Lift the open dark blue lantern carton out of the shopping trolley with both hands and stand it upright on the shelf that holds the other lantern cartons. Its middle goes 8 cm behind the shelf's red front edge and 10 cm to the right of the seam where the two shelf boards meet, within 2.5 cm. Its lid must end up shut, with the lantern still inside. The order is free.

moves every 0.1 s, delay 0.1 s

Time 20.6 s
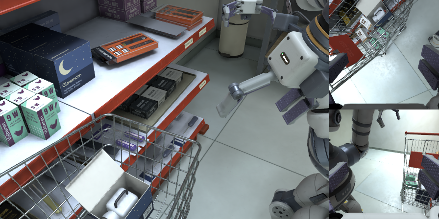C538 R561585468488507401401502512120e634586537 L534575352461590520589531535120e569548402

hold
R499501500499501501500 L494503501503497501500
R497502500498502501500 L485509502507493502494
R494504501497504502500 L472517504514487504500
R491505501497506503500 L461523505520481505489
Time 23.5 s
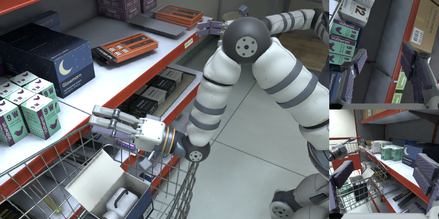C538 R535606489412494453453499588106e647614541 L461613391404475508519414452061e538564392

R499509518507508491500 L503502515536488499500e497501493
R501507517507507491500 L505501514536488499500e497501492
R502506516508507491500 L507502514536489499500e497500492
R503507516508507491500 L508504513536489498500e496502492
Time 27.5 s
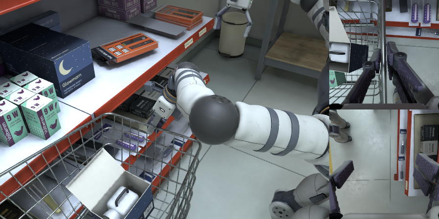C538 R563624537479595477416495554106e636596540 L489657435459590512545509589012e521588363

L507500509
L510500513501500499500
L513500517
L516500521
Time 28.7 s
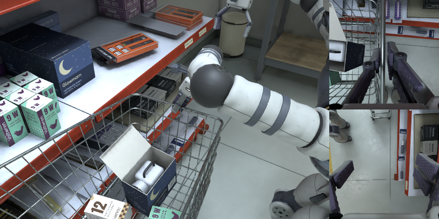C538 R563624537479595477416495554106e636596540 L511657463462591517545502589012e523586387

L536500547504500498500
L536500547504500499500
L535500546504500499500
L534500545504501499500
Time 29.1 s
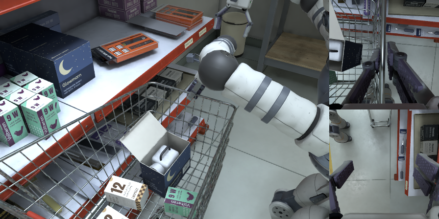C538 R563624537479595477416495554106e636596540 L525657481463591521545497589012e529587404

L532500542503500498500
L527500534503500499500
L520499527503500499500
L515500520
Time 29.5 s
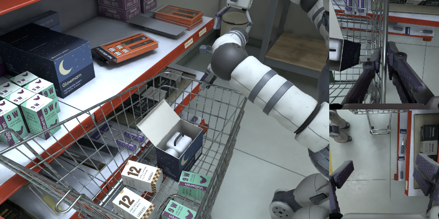C538 R563624537479595477416495554106e636596540 L538657498466591525545493589012e539590420

L509500514502500500517
L505499507
L501499503501500500500
hold
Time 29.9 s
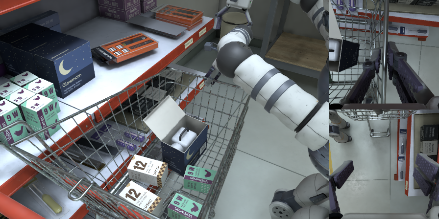C538 R563624537479595477416495554106e636596540 L541657501466590526545491589012e542591423

hold
hold
L500500500
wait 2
R495503492 L503491497
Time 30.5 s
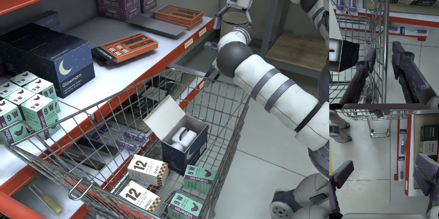C538 R563624537479595477416495554106e636596540 L541656501466590526545491589029e542591423

R489506483 L506482493
R482510471 L504472483500501500500
R477513463 L499471473500502500497
R474515457 L486481463501503501500
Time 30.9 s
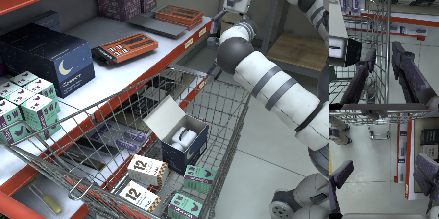C538 R558627529479595477416495554106e634596540 L543649497466590527546491588029e541587420

R472516453 L475496456501503501500
R471516453 L469511452501503501500
R470516453 L470519452500502500500e472507453
R469517455 L473525453499502500500e475512455
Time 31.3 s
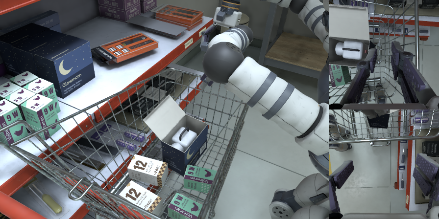C538 R546634509480595477416495554106e621596537 L532649479466589531550489586026e528583399

R466518457 L474529454499501500500
R463520461 L474530454500501500500
R460520464 L474529455500501500500
R459523466 L475530455500501500500
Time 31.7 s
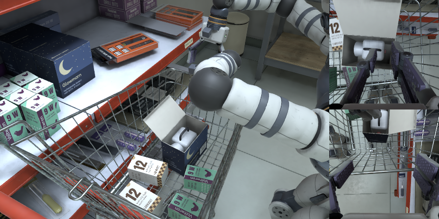C538 R534640496480595477416495554106e610597533 L523658463466588532552489585026e522587386

R459522467 L475530455499502501500
R461522468 L476528457
R463520470 L478526460500501501500
R471516477 L483521469
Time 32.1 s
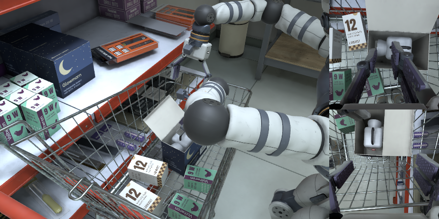C538 R519648483480595476416496554106e594599523 L514670446466588533554489584026e519594368

R479511485 L488515478500500500500
R489505493 L493507489
hold
R499500500 L499500499
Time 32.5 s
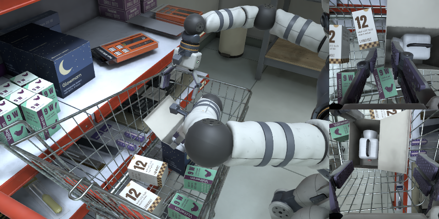C538 R511652477480595477416495554106e586601515 L509675439466588534554489583026e519598358

hold
hold
R498506501500501500500 L498504503502501503500
R495513502500502500500 L496509506504501506500
R492521504500503500500 L493516510506502510500
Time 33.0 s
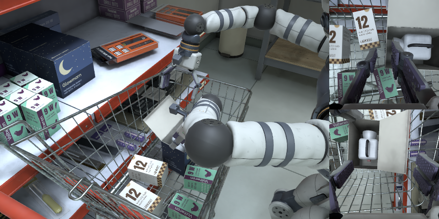C538 R511654478479595477416495554106e586602515 L509676439464587535555489583026e519599358

R490525505500503500500 L491519512508502512497
R492526504500503500500 L493521511508501512500
R494524501 L496520508508500511500
R497523499500501500500 L498518505507500509500
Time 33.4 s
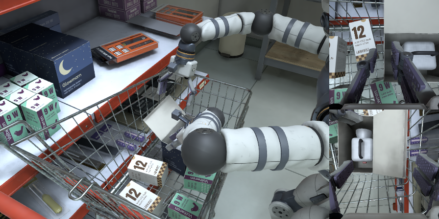C538 R508662479479595477418495557106e584606514 L506682443455578542558490581024e518606360

R498522499 L499515503505500507476
R499519499 L500509501503500504500
R499515500
R500509500
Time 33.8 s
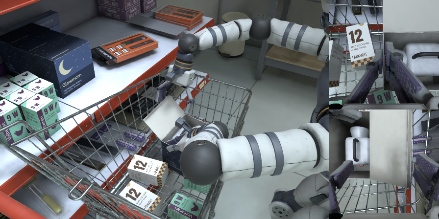C538 R507670479479595477419496558106e583611513 L505687444447570547558490581002e517614361

R500504500
hold
hold
R505496496501500502496
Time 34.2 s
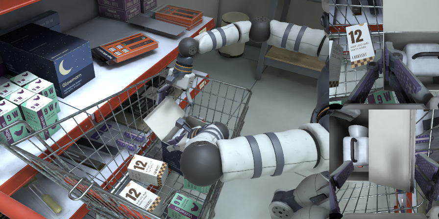C538 R507673479479595477419496558106e583612513 L505687444447570548558489581002e517615361

R511491491502500503480
R517483488505499507500e514488515
R520479486507498510466
R523480484508498512500
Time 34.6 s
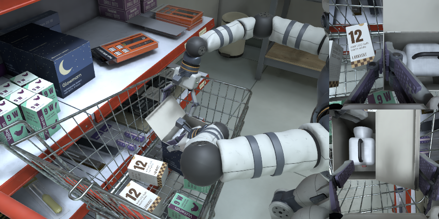C538 R511668475472594482419487557097e586609516 L505687444447570548558489580002e517615361

R527488481508498511476
R528495480507498510500
R529501481506499508492
R529506491505499506500
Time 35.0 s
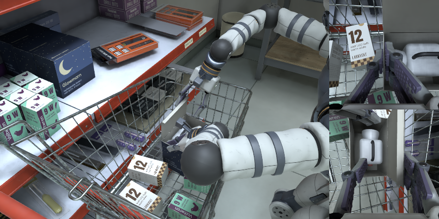C538 R521664468458590491421469553059e592603521 L505687444447570548558489580002e518614361

R528506504504499505494
R528503524
R526501538501501501495
R519517536500506500500
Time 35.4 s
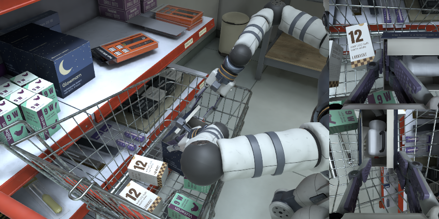C538 R534665474452587495424461551041e602602529 L505687444447570548558489580002e518614361

R509538523500511501496e511526510
R502553509499515501500e494538498
R498552503500515502500
R497541500500512502500
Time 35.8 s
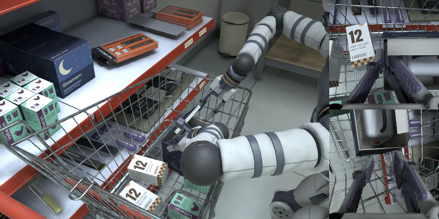C538 R536679480450587501432460562037e604610531 L505687444447570548558489581002e518614361

R496528497500508502500
R495515495
R494507493
R495502494
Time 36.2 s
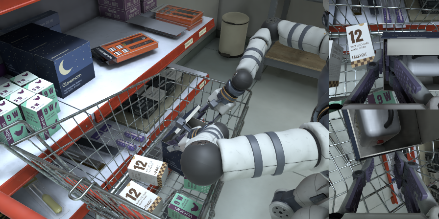C538 R535689479449586506440459568037e600619528 L505688444447570547558489581002e518614361

R497501495500500500497
R498501496499500500508
R498501497499499500500
hold
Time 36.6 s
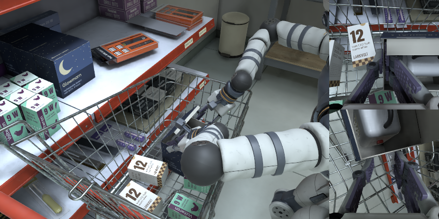C538 R534689478449586507440459569035e599619527 L505688444447570547558490581002e518614360

hold
hold
hold
R495491499 L499492505
R491481501 L496481507
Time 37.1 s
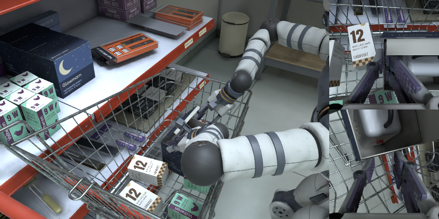C538 R534689478449586507440459569035e599619527 L505688444447570547558490581002e518614360

R487467503 L492467509
R485460503499498502500 L490457509501500501500
R482452503499497504500 L487448508501500501500
R479447502498496505500e504475502 L484442507501499501500
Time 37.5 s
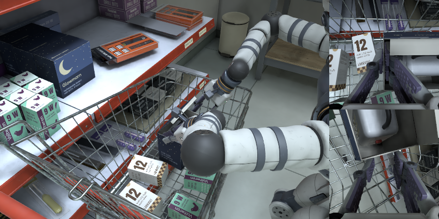C538 R529676480448585506440459568035e599610528 L500674446446572545557492581002e518604360

R478442502498496505500e504474501 L482437506501499501500
R478442501498496505500e503475499 L483437506501499501500
R478441501499496505500e502475498 L482436506501499502500e509470494
R477441501499497505500e500485498 L482435507501499502500e509473496
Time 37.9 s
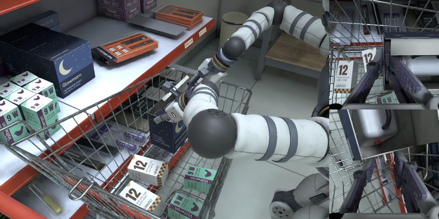C538 R521654482444583503440456567036e600600528 L493651447445573542556495583002e521590358

R478442501498496505500e500478495 L482436506501499502500
R478441501498496505500e499476493 L482435507501499502500
R478441501499496506500e500473492 L483435506502499502500
R478442501499497506500e497480491 L483436506501498502500
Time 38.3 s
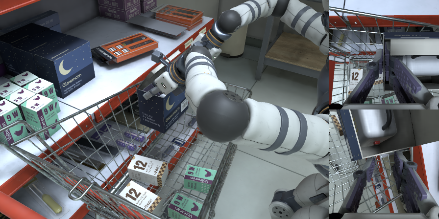C538 R513633483440580500440455566036e600592526 L486629448444573539555498584002e525580359

R478441501499497506500 L482435506
R477442501498496506500 L482436506501499502500
R472445501499496507500 L477440506502499503500
R465451501501496510500 L469446507
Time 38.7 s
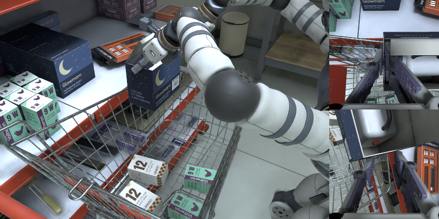C538 R506614485436577498441452565035e599586522 L479609449443574536554500584002e527574362

R455467501503496514500 L459463507503499504500
R446482501505495517500 L450478507504499505500
R441494501507495518500 L445490507505499505500
R440497500507496519500 L443494507505500505500
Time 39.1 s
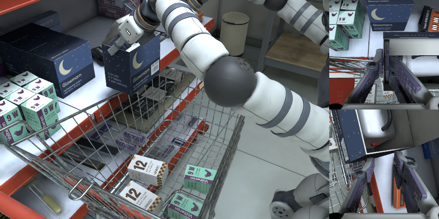C538 R485604487423564499448438559036e590585513 L459597451439570537553501585002e527574373

R442499500508496519500 L445495507505500505500
R447502500507496517500 L451499507
R461512499 L465509506
R477522498501498504500 L480520506501499499500
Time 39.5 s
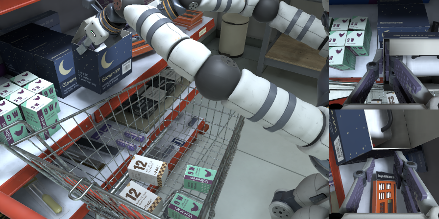C538 R465606489412548501459425552036e580592504 L439599452437567539553501585002e525581388

R490529497499498500500 L491527506500500497500
R496530497498499498500 L497529506499500496500
R499529497498499497500 L499527506499500496500
R499523496498499498500 L501521505500500496500
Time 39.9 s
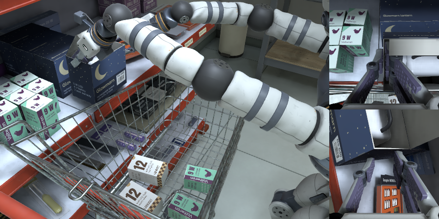C538 R462618490414551500457427554036e578598502 L436611453439571536552502585002e524588394

R500513496498498499500 L502511504
R500504496
hold
hold
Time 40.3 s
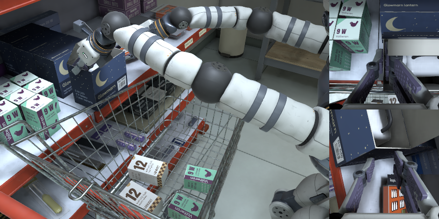C538 R462621489414551498456429555036e578599502 L436615453441572536552501585002e524589395

hold
R500502498 L503499505
R500504498 L503501505
R500505498 L503502505
R500500500500500500500 L500500500500500500500
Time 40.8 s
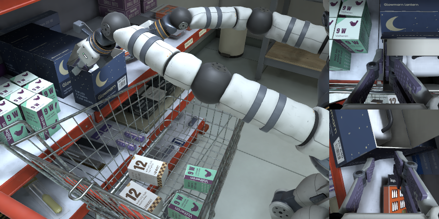C538 R462621489414551498456429555036e578600503 L436615453441572536552500586002e524589395

R499498499
hold
hold
hold
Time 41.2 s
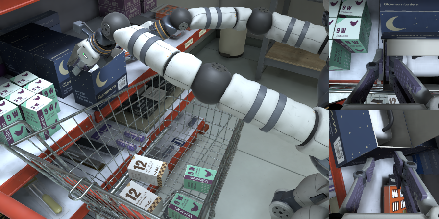C538 R462622489414551498456429555036e578600502 L436615453441572536552500586002e524589395

hold
R500499498500499500500 L500500500500500500511
hold
hold
R499499498
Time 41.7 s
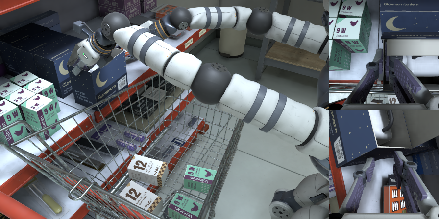C538 R462622489414551498456429555036e578600502 L436615453441572536552500586002e524589394

hold
hold
R500500499
R503501503 L498499501501500502500
R507501508501499500503 L498499501503500505500
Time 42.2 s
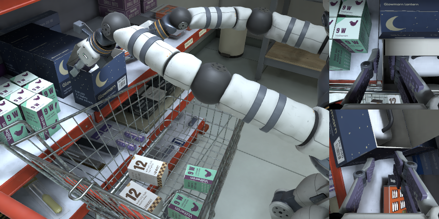C538 R462621489414551498456429555036e578600502 L436615453441572536552500586017e524589394

R516499512501499499500 L496500502505500508500
R524494512500499499508 L496500502507501511500
R532488507 L496499503507501512500
R536483503500500500503 L497499503507501512500
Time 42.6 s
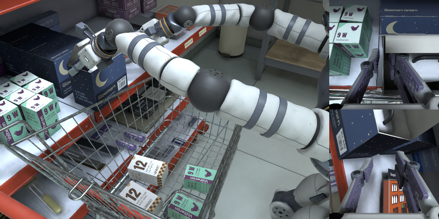C538 R469620493414552497455428554044e585597513 L434615454433562540552501586017e521589383

R536482500 L497499503506501509500
R532484500 L498500502505501506483
R524489499 L499500501503501504500
R517492499 L500500500
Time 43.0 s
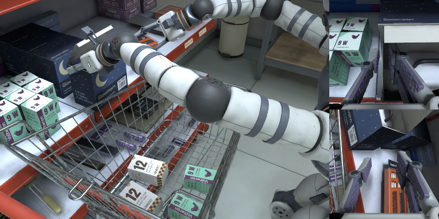C538 R481615493414551498456428553047e592593520 L433615455427552545552500585017e520589379

R509495499
hold
hold
hold
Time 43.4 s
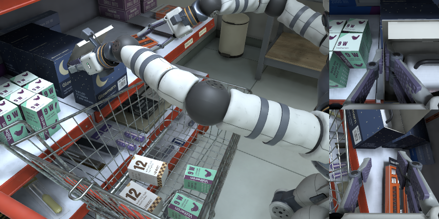C538 R486612492414552498455428553047e595592522 L433615455426550546553500585002e520589377

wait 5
L501499500
hold
hold
L493499506
L486499511
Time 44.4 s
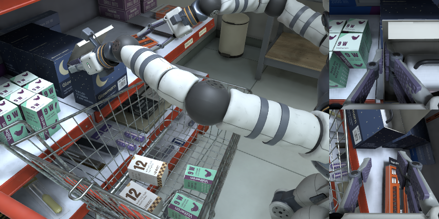C538 R485612492415552498455428553047e595592522 L433615455426550546553500585002e520590379

L481499515
R500501501 L481499512500499500511
L488499507
L494499503
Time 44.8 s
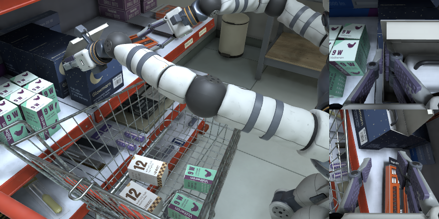C538 R485612492415552498455428553047e595592522 L427615459427551546554500584002e521594390

hold
R500500500
hold
hold
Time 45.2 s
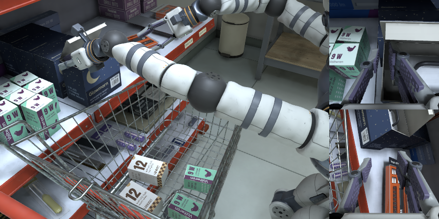C538 R486612493414552498455428553047e595592522 L426614460427550546553500585017e522595395

hold
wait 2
L500501499
hold
hold
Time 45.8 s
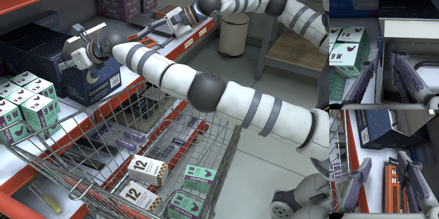C538 R486612493415552498455428553047e595592522 L426615460427550546553500585017e522595394

hold
R508500506500500499505 L507495496
R518499512499500498513 L516489491
R530498519499500497500 L527480483501500501500
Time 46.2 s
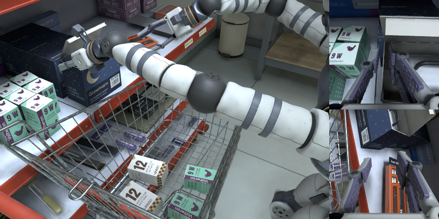C538 R486613493415552498455429554047e596592523 L426614460427550546553500585017e522594392

R537499523499500496521 L536474481501500502494
R542499528499501495500 L539465484503500504500
R546499530498501495508e541505523 L536457492504500506490
R548499531498501495500 L526451505506500508500
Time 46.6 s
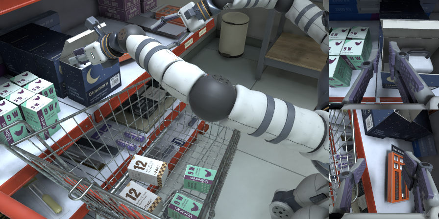C538 R502612503417556498452432555071e612592533 L440602453424545547553500585017e523581370

R548500531498501495508 L513452518506500510483
R547500532498501494500 L494463531506500510500
R548499532498501494508 L478477537505500509500
R548499531499500494500 L471496535504500506500
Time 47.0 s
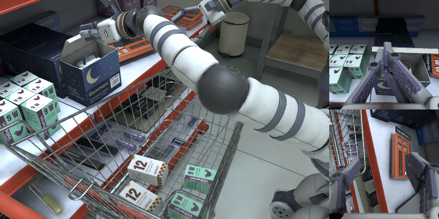C538 R518612513420560497450435557085e625594538 L444587459420533549552500585000e525577373

R548499531499500494507 L474509527502500503500
R548498531498501494500 L490518511499500498500
R548498531498501494508 L505523498496500494500
R549498532498501494500 L515525490495500492500
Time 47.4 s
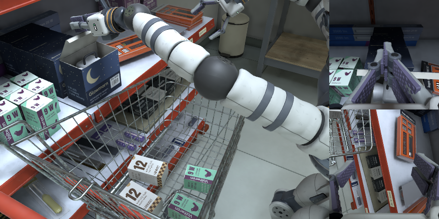C538 R536611525424565497446440559101e642596540 L436589469419530550553500585000e525582388

R548499531499501494507 L516527490495500492500
R544500529499501495500 L513529492496500494500
R539500526499501495503 L510528493498500496500
R531499521 L507524495499500497500
